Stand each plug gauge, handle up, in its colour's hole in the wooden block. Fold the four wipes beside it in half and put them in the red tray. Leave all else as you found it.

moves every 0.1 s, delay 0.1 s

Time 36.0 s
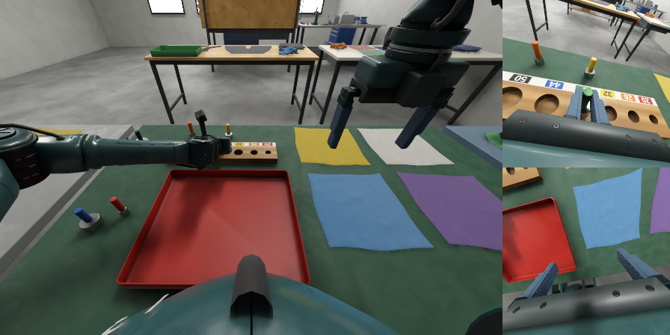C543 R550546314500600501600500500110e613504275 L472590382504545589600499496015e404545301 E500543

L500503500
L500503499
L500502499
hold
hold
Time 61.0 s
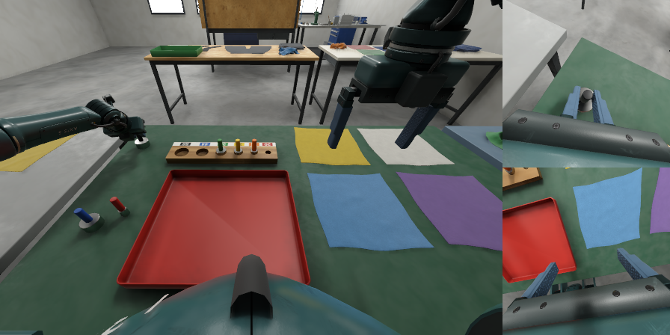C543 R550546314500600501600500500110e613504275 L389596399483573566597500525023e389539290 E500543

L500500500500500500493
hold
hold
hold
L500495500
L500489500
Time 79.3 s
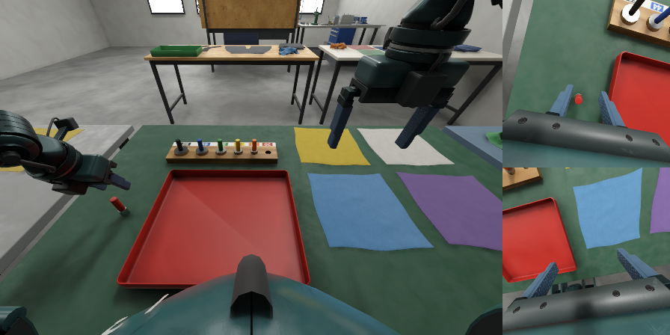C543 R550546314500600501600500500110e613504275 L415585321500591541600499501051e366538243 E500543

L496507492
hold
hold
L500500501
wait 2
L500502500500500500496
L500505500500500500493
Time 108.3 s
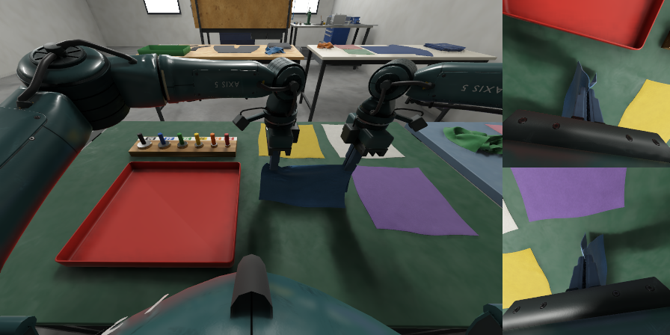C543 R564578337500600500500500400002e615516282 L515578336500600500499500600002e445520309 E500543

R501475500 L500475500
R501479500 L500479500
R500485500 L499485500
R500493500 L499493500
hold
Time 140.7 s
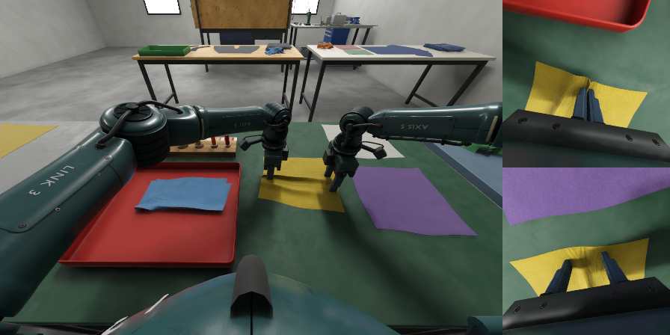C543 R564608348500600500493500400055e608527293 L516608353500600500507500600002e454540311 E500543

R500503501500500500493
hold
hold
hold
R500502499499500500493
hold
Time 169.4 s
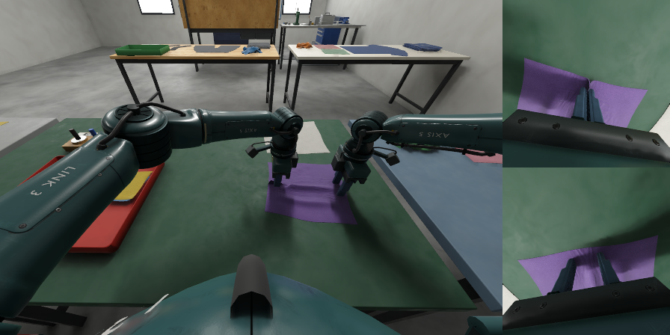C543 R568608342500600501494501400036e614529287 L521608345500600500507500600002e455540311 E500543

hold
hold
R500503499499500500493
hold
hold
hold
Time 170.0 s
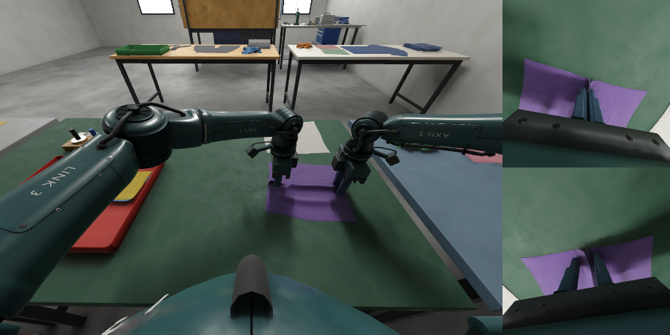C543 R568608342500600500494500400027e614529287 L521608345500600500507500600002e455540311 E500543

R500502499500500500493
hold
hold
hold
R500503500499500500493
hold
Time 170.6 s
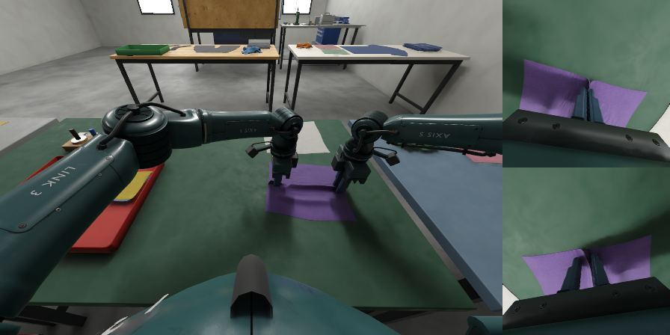C543 R568608342500600501494501400020e614529287 L521608345500600500507500600002e455540311 E500543

R501502499
hold
R500503499500500500495
hold
hold
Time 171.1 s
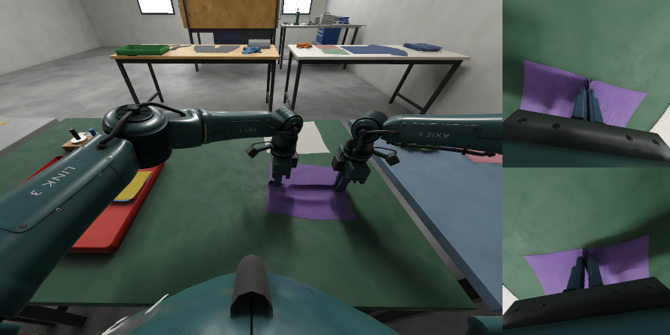C543 R568608342500600501494501400008e614529287 L521608345500600501507499600002e455540311 E500543

hold
R500502499499501500497
hold
R501502501500500500497
hold
hold
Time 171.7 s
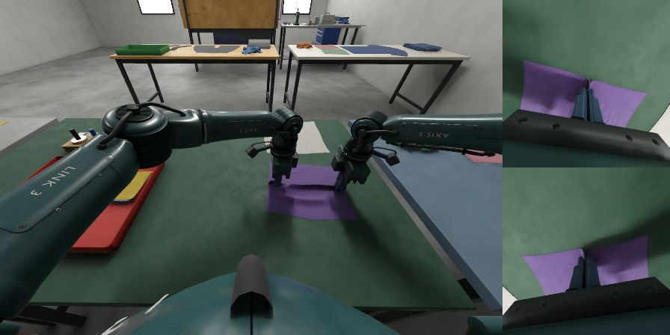C543 R568608342500600500493500400002e614529287 L521608345500600501507499600002e455540311 E500543

hold
R501499501 L499499500
R501495501 L499495500
R501490500 L499490500
R501486500 L499486500
R501482500 L499482499
R501479501499499500500 L499479499500499500500
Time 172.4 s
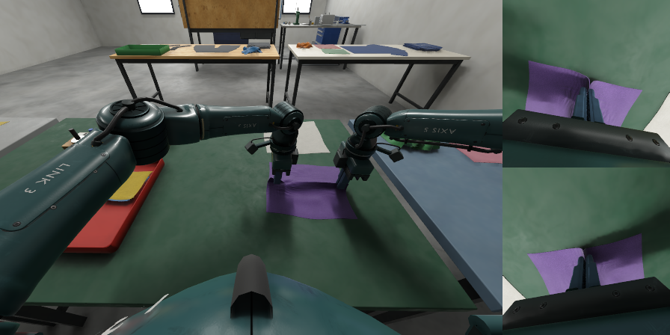C543 R569603342500600500493500400002e615527286 L520603345500600500507500600002e454537311 E500543

R501475501 L499475499500498500500
R501473502500498500500 L499472499499498500500
R501472502 L499471499499498500500
R501471502500498500500 L499471499500498500500
R501471502e498487497 L499471499
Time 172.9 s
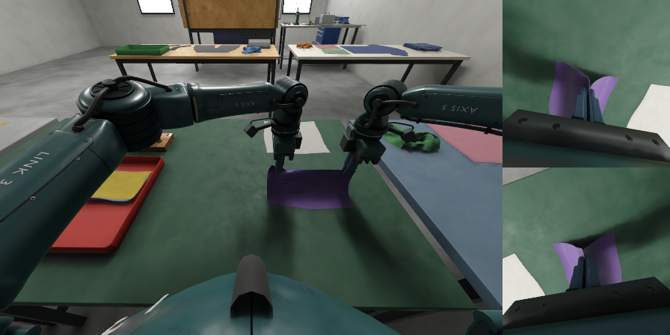C543 R569590343500600500496500400002e615523284 L520589344500600500504500600002e453531311 E500543

R501471502500498500500 L499471498500498500500
R501471501 L499472498
R500472501499498499500 L498472498500498501500
R495475499 L493475496
R489479495500499499500 L487479494
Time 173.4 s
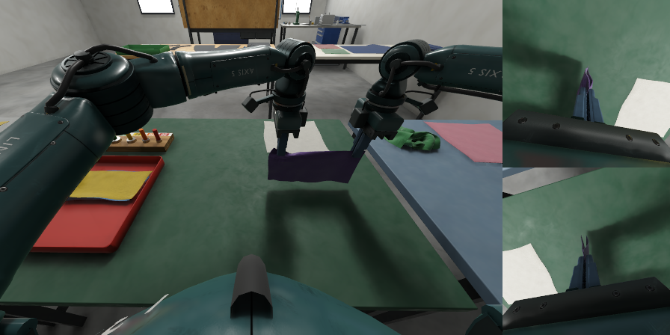C543 R568572343500600500499500400002e613516283 L519572343500600500501500600002e451521309 E500543

R483483492 L481483491
R479486489 L477486489
R475490487 L473490488499499500500
R472494486499500500500e490489505 L469494486
R469498485498500500500 L467498484498500501500
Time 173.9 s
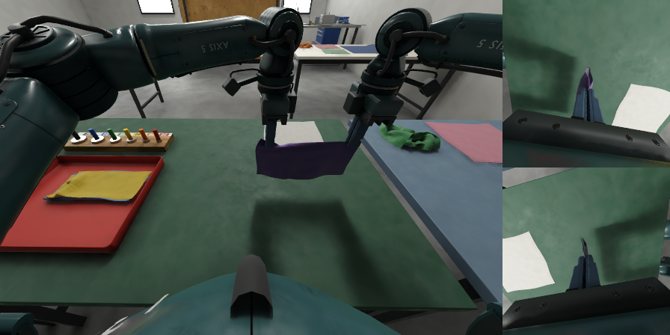C543 R559564339500600500500500400002e611512284 L510564338501600500500500600002e440517308 E500543

R468500484 L466500484
R468502484498500499500 L465501484498500501500
R467501484 L464501484
R466501483498500500500 L464501484498500501500
R467501483 L465501483498500501500
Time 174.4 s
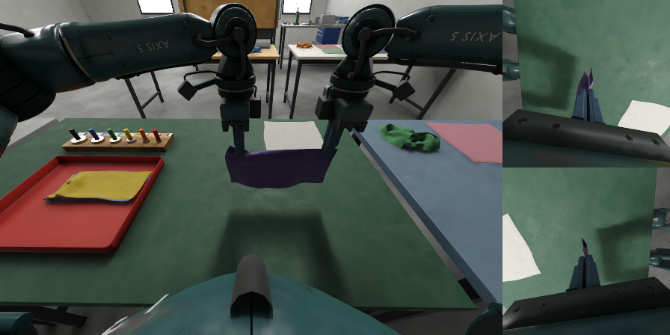C543 R541563330500600498500498400002e603508289 L492563329501600498500502600002e421517305 E500543

R467502484498500500500e479491510 L465501483498500501500
R467502483 L464501483498500501500
R467501483498500499500 L464501483498500501500
R467501484 L465501484498500501500
R467501484498500500500 L465501484498500501500e470502479
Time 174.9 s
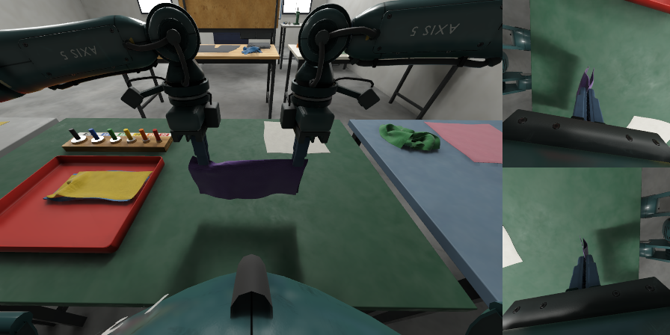C543 R520563320500600494500494400002e589503296 L471563319501600495500505600002e399519294 E500543

R468501483 L465501483498500501500
R469501484498500500500 L466501484498500501500
R470501486 L467501486498500501500
R473502488498501499500e474495505 L471501489498500501500
R478502491 L475501491498500501500
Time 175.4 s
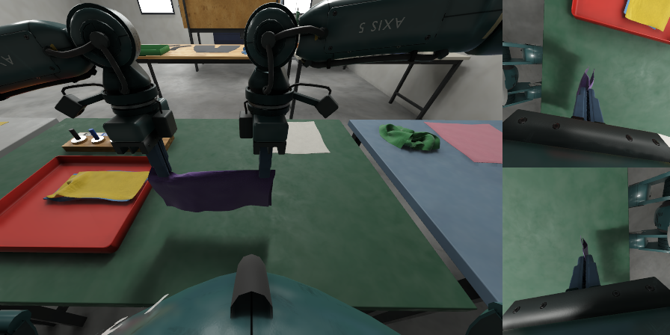C543 R504563312499600492501492400002e577501299 L455563312501600493500507600002e387521284 E500543

R484501494499500500500 L481501493498500501500
R489501496498500500500 L487501495
R495501497 L493501498
hold
L498501500
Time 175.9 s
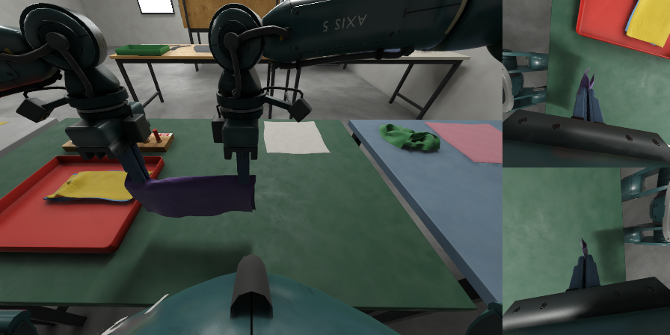C543 R496563309499599490500490401002e569500300 L447563309501600491500509600002e381523278 E500543

hold
hold
B500501500
B500504500
B499507500
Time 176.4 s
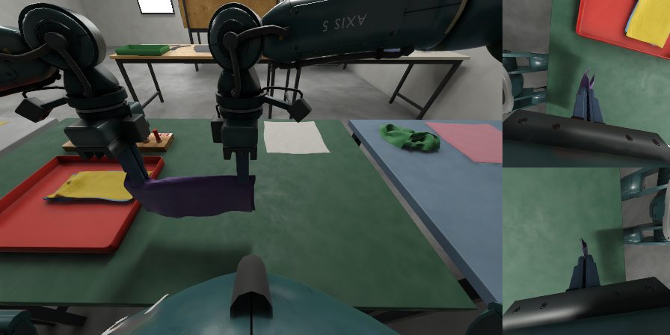C543 R495563309499599490500490401002e569500300 L446563309501600491500509600002e381523278 E500543

B499511500
B499514500
B498517500
B498521500
B498524500
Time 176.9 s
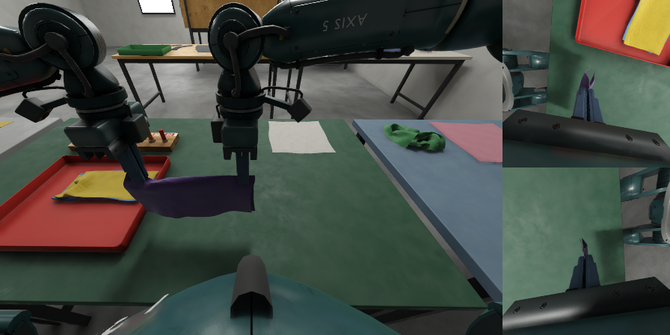C543 R495563309499599490500490401002e568500300 L446563309501600491500509600002e380523278 E500543

B498526500
B497529500
B497531500
B497533500
B497535500
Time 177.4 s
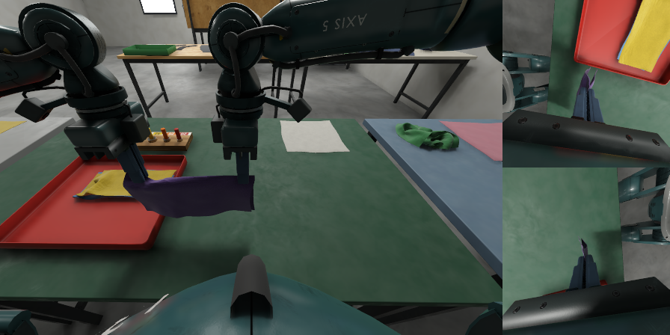C543 R495563309499599490500490401002e569500300 L446563309501600491500509600002e381523278 E500543

B497536500
B496537500
B496537500
B496538500
B497538501
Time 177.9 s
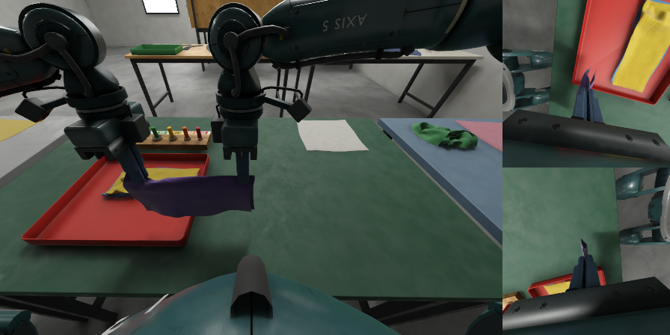C543 R495563309499599490500490401002e569500300 L446563309501600491500509600002e381523278 E500543

B497537501
B497536500
B497535500
B497534500
B497532500
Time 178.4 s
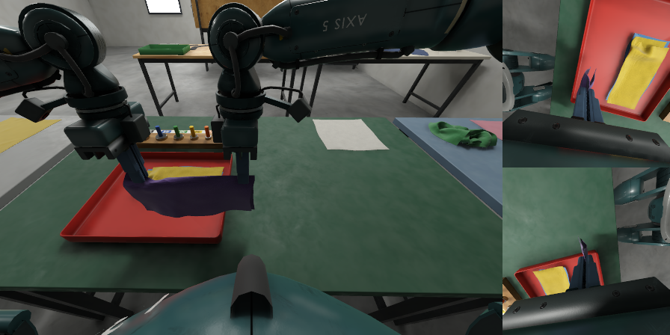C543 R495563309499599490500490401002e568500300 L446563309501600491500509600002e379523278 E500543

B497530500
B497527500
B498524500
B498522500
B498519500
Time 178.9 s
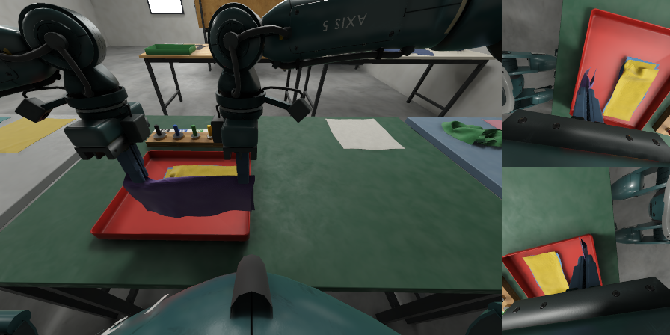C543 R495563309499599490500490401002e570500300 L447563309501600491500509600002e381523278 E500543

B498515500
B499512500
B500509500
B500505500
hold
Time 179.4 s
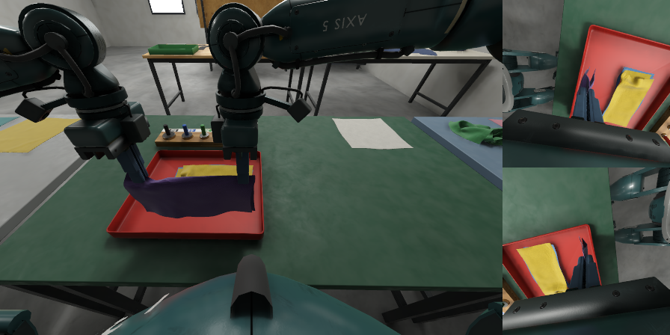C543 R495563309499599490500490401002e569500300 L446563309501600491500509600002e381523278 E500543

hold
hold
hold
R500500500500500500500 L500500500500500500500
hold
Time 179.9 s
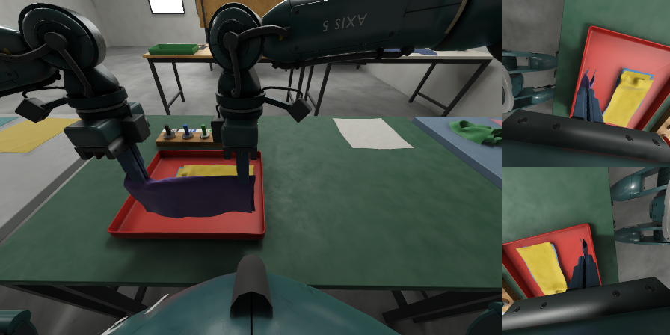C543 R495563309499599490500490401002e569500300 L447563309501600491500509600002e381523278 E500543

hold
hold
hold
hold
hold
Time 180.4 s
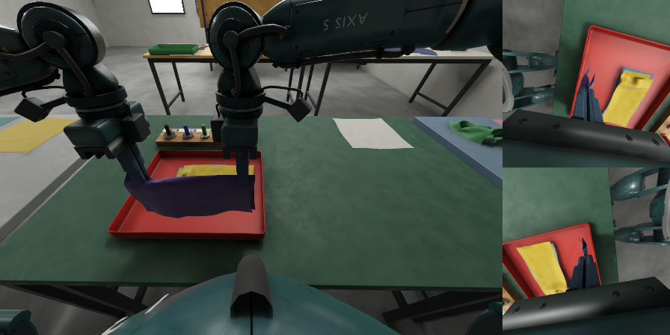C543 R495563309499599490500490401002e570500300 L447563309501600491500509600002e381523278 E500543

hold
hold
hold
hold
hold
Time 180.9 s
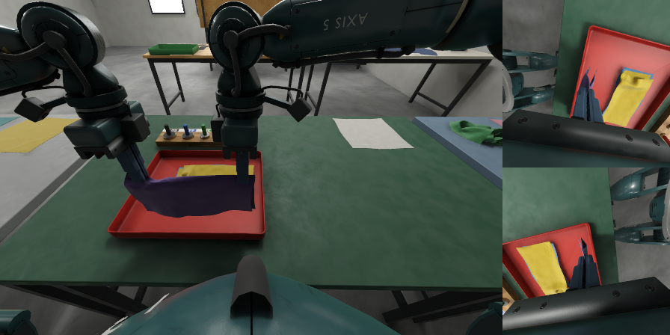C543 R495563309499599490500490401002e570500300 L447563309501600491500509600002e381523278 E500543

hold
hold
L499502500
R500505499 L499505499
R500509498499500499500 L499508498498500501500
R500513497498500499500 L498512497497501501500
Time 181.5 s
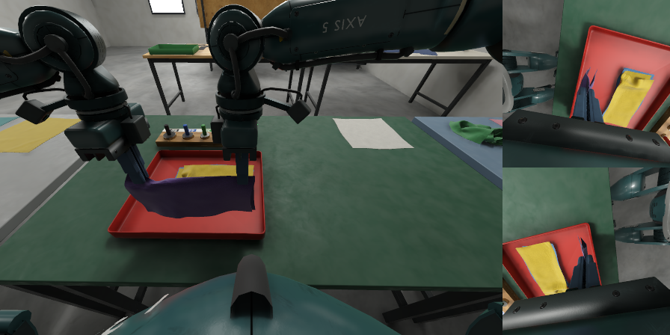C543 R495564309499599490500490401002e569500300 L447564308501600491500509600002e381524278 E500543

R500516496497500499500 L497516496497501501500
R500517495497500499500 L497518496497500501500
R501517495497500499500 L498517496497500501500
R501517497 L498516497
R501516498498500500500 L498515498498501501500
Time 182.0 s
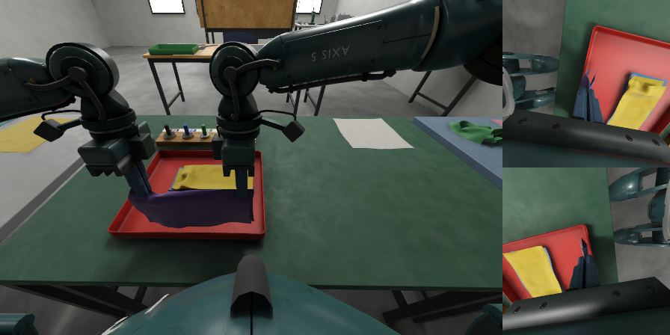C543 R495572307500599485500485401002e568504303 L446572306500599485500515599002e380527278 E500543

R501514499 L498514499
R502514500499500499500 L499514500498500500500
R502514501498500499500 L499514502
R502513503 L499513504498500501500
R502512505498500499500 L499512505
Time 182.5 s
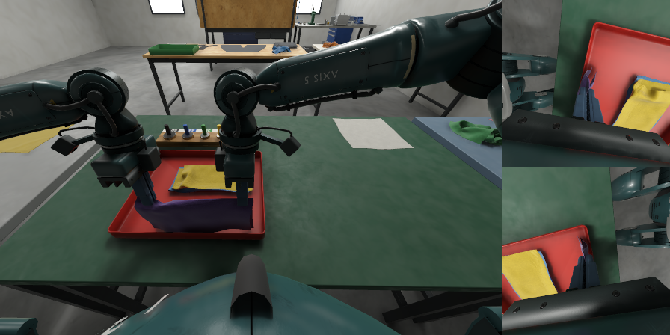C543 R495579307499598483500483402002e568508305 L446579307501598483501517598002e380530278 E500543

R502512506497500499500 L499512506498500501500
R501511508497500500500 L498511508497500501500
R501511510496500500500 L498510510496500501500
R502510510496500499500 L499510511496500501500
R502510510496500499500 L499510511496501501500
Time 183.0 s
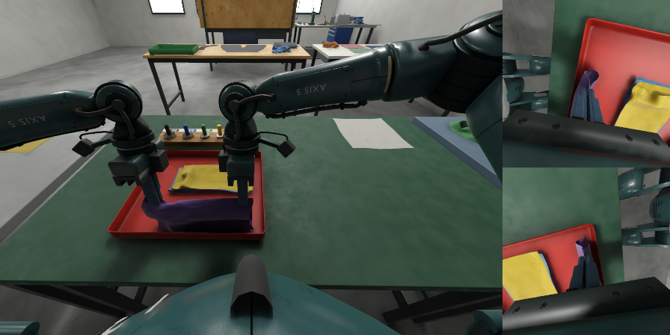C543 R495585312499597477499477403002e567514307 L446584311500597477500523597002e382532281 E500543

R501510511496500499500 L499510511496501501500
R502511512495500499500 L499510512495500501500
R502511512495500500500 L499511512495500500500
R501511512495500500500e494510503 L499512512495500500500
R501511512495499499500 L498511512495500501500
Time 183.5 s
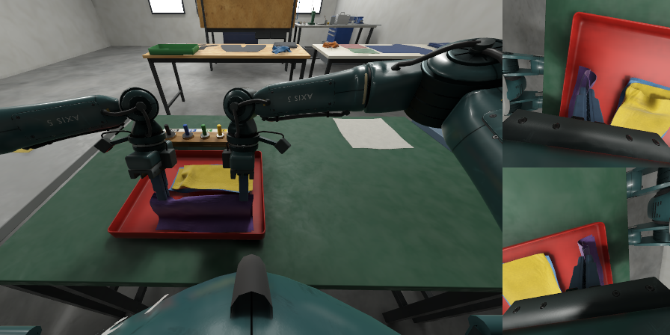C543 R495590319499595468499468405002e564521310 L446590318501595468501532595002e387535288 E500543

R501511513495499499500 L498511512495500501500
R502511513495500500500 L499512513495500501500
R502512512496500500500 L499512512495501501500
R502512512496500499500 L499512511496501501500
R501512512496500499500 L498512512496500501500
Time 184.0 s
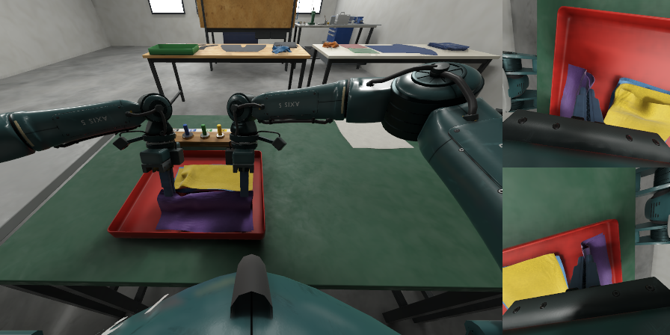C543 R495595326499592460500460408002e559528311 L446595325500592460501540592002e393538293 E500543

R501512511496500499500 L498512512496500501500e512504510
R502511511496500500500 L499512511496500501500e513503509
R501511510497500500500 L499511510
R501510510498500499500 L499509509498501501500
R501507508 L498507508
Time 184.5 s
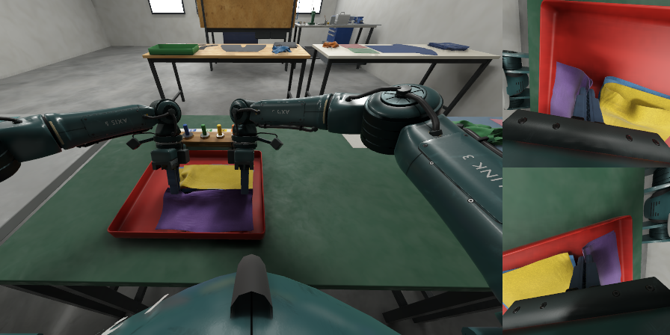C543 R495600331499589455499455411002e555533312 L446600330500589455500545589002e398540297 E500543

R502506505 L498506505499500500500
R502504503499500500500 L499504502
hold
hold
hold
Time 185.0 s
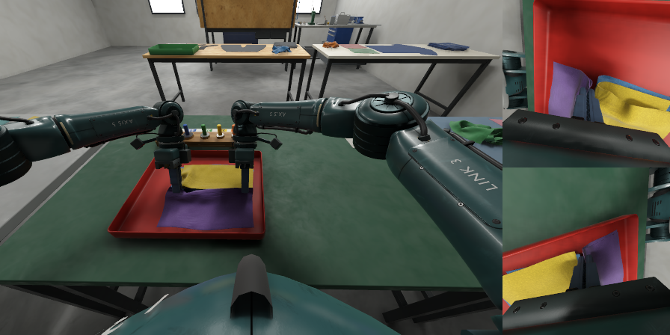C543 R495602333499589454500454411002e552536312 L446602332501589454501546589002e400541299 E500543

R501502499500500499520 L498502500500501501520
hold
hold
hold
R500500500
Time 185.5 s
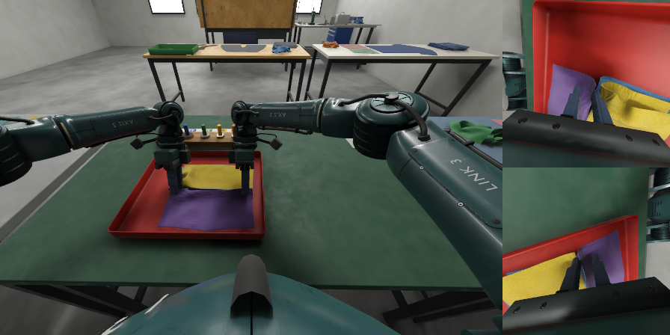C543 R495602333499589454499454411022e552536312 L445602332500589454501546589022e400541299 E500543

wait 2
R500499501501500500500 L501498502
R500497503 L501497503501500500500
R500495505502500500500 L500495505502500500500
R499494506503499500500 L500494506503500500500
R500492506504500500500 L500492506504500500500
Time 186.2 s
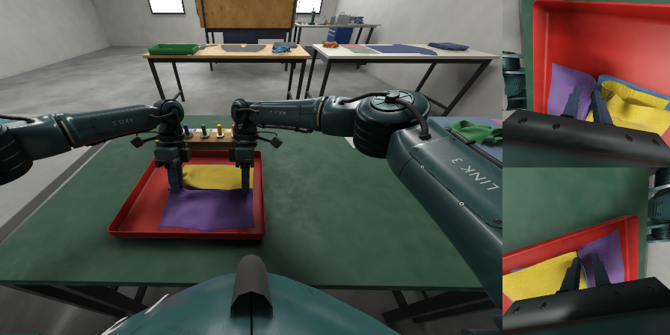C543 R495601334500589455499455411022e552535312 L446601334500589455501545589022e400540299 E500543

R500490505504500500500 L500490505504500500500
R500488505505500500500 L500487505505500500500
R500486504506500500500 L500486505506500500500
R502485503506500500500 L501485503506500500500
R503483503507500500500 L503483503507500500500
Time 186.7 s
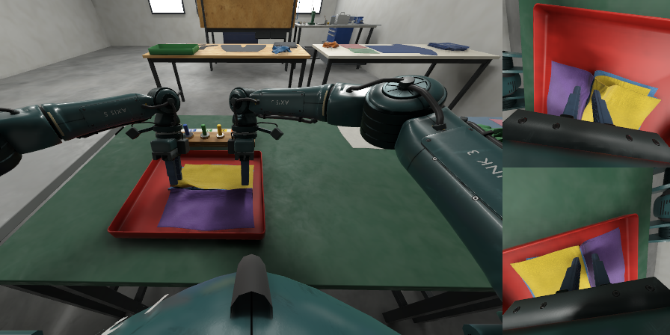C543 R495595337500593464500464407022e554530312 L446595337500593464501536593022e399537298 E500543

R505481502509500500500 L506481502509500500500
R508478500511500500500 L507478500511500499500
R509477499511500499500 L508477499511500499500
R509477500511500499500e517473490 L509476500511500500500
R509477500511500500500 L509476501511500500500
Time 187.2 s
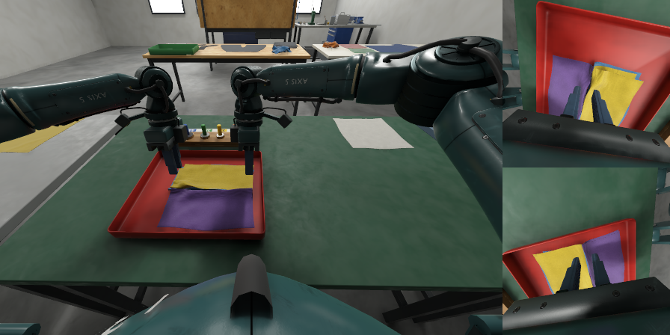C543 R498584338500598481500481402022e562518309 L449584337500598481501519598022e395531294 E500543

R509477500511500500500 L509477500511500500500
R507481500509500500500 L507482500509500500500
R505487500506500500500 L505487500506500500500
R502494500 L502494500503500500500
R500498500 L501498500
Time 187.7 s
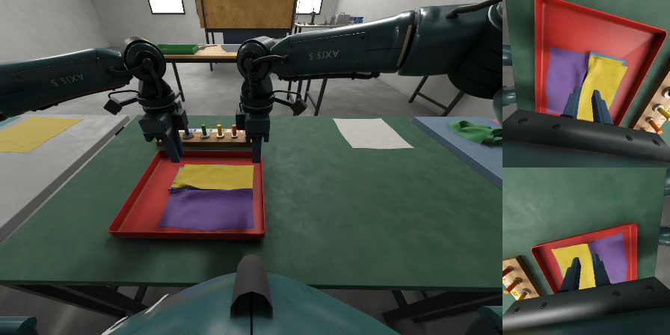C543 R503573338500600500500500400022e569507304 L453572337500600500501500600022e393525292 E500543

hold
hold
L500500500
B500498500
B501495500
B501491500
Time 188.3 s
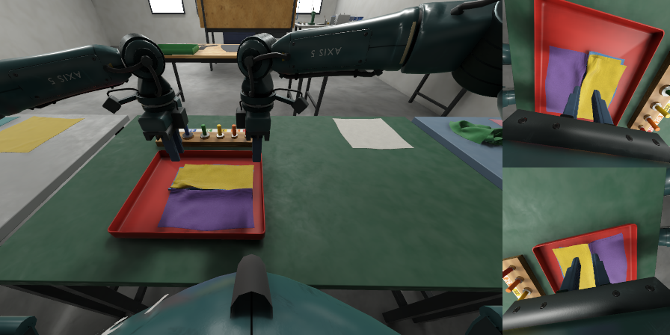C543 R503572338500600499500499400022e569507304 L453572337500600500501500600022e394525292 E500543

B502487500
R501500500 B502484500
B503481500
B503478500
B504475500
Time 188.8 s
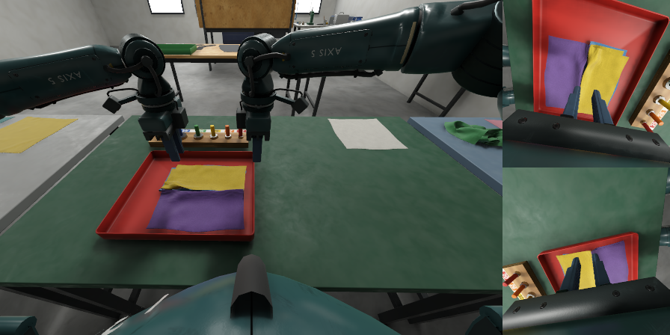C543 R503572338500600499500499400022e571507305 L453572337500600500501500600022e395525292 E500543

B504473500
B504470500
B504468500
B505466501
B505465501
